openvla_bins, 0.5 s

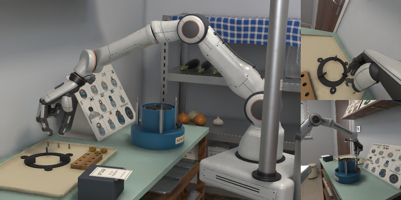R -354 112 1832, -4 98 19, -97 1 -25, 20, tips 21 46 177, 34 87 178, 9 87 178, -14 57 94, -30 55 85. Base. Camera 607, 2 -98 -21

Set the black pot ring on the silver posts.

105 154 128 129 129 127 37 128 128 128 128 128 128 128 128 128 128 128 128 128 128 128 128 128 128
